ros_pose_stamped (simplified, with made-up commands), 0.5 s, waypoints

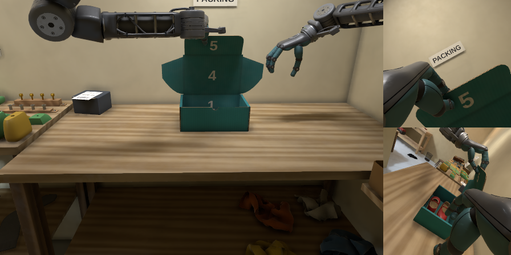R 374 -213 203, -1 18 -98, -2 98 18, 63, tips 15 8 124, 21 85 125, 4 85 125, -12 86 121. L 415 61 306, 71 -16 -69, -70 1 -72, 0, tips 16 -39 124, 21 -51 126, 5 -51 124, -13 -50 122. Base. Camera -640 119 397, 93 -1 -37, -1 -100 0
right_pose: {position: {x: 0.3743, y: -0.2133, z: 0.2032}, orientation: {x: 0.008, y: -0.996, z: -0.090, w: 0.004}}
right_gripper: {position: 0.0625}
right_thumb: {thumb_x: 0.0155, thumb_y: 0.0077, thumb_z: 0.1242}
right_index: {index_x: 0.0213, index_y: 0.0853, index_z: 0.1253}
right_middle: {middle_x: 0.0037, middle_y: 0.0853, middle_z: 0.1251}
right_ring: {ring_x: -0.0125, ring_y: 0.0858, ring_z: 0.1213}
left_pose: {position: {x: 0.4145, y: 0.0609, z: 0.3056}, orientation: {x: -0.623, y: 0.676, z: -0.323, w: 0.224}}
left_gripper: {position: 0.0000}
left_thumb: {thumb_x: 0.0159, thumb_y: -0.0391, thumb_z: 0.1236}
left_index: {index_x: 0.0210, index_y: -0.0511, index_z: 0.1257}
left_middle: {middle_x: 0.0045, middle_y: -0.0511, middle_z: 0.1242}
left_ring: {ring_x: -0.0129, ring_y: -0.0504, ring_z: 0.1222}
base: {forward: 0.0000, left: 0.0000, turn_left: 0.000}

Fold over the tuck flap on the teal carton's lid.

right_pose: {position: {x: 0.3746, y: -0.2133, z: 0.2034}, orientation: {x: 0.008, y: -0.996, z: -0.090, w: 0.004}}
right_gripper: {position: 0.0627}
right_thumb: {thumb_x: 0.0155, thumb_y: 0.0076, thumb_z: 0.1242}
right_middle: {middle_x: 0.0037, middle_y: 0.0847, middle_z: 0.1252}
right_ring: {ring_x: -0.0130, ring_y: 0.0859, ring_z: 0.1221}
left_pose: {position: {x: 0.3934, y: 0.0607, z: 0.2756}, orientation: {x: -0.511, y: 0.587, z: -0.485, w: 0.399}}
left_thumb: {thumb_x: 0.0194, thumb_y: -0.0708, thumb_z: 0.1069}
left_index: {index_x: 0.0184, index_y: -0.0278, index_z: 0.1142}
left_middle: {middle_x: 0.0049, middle_y: -0.0432, middle_z: 0.1201}
left_ring: {ring_x: -0.0117, ring_y: -0.0441, ring_z: 0.1192}
